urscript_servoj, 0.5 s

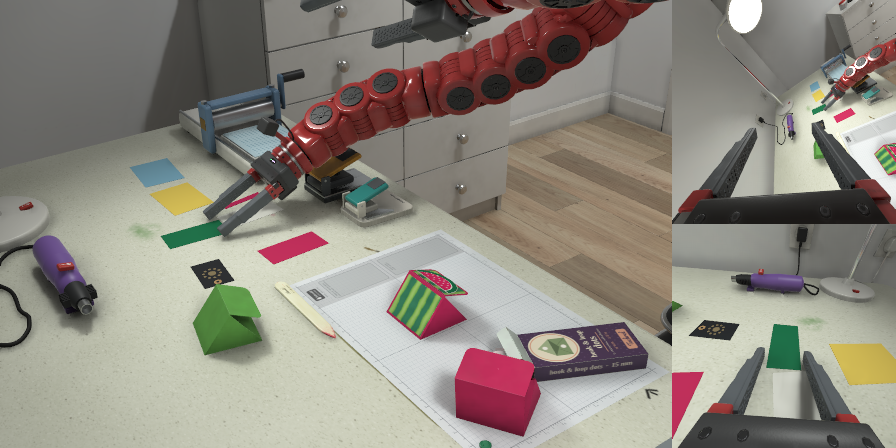R joints 22 14 10 8 -105 12 -73, 741 -481 16, 88 -6 -47, -7 -100 0, 56. L joints 27 31 -13 5 67 -29 80, 766 -25 436, 23 -90 -37, -84 0 -54, 80. Torso joints 654. Camera 1177 622 637, -45 -75 -48, -85 53 -4
servoj([0.3924, 0.2418, 0.1668, 0.1456, -1.8391, 0.2064, -1.2698]) # right
rq_move(78) # right
servoj([0.4703, 0.5418, -0.2212, 0.0843, 1.1623, -0.5020, 1.3947]) # left
rq_move(0) # left
set_torso([0.654])

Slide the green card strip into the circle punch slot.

servoj([0.4103, 0.2456, 0.1548, 0.1377, -1.8319, 0.2034, -1.3051]) # right
servoj([0.4678, 0.5426, -0.2198, 0.0829, 1.1634, -0.5016, 1.3918]) # left
